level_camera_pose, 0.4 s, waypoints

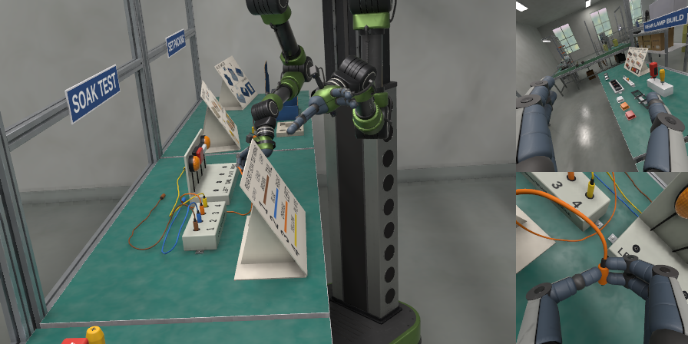R -102 650 1884, -59 77 -24, -65 -28 71, 4, tips 0 -9 126, 12 12 130, -12 12 131. L 112 303 1235, -22 7 -97, -87 43 23, 126, tips 0 75 145, 12 -74 147, -12 -74 147. Base. Camera 1556, -3 32 95, 100 9 0
R474663721441577476435472571004t500500500i500500500m500500500 L528576559478507403413543523126t500500500i500500500m500500500 B500500500

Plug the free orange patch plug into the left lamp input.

R451662722414546480466477591000t500516488i500484491m500483490
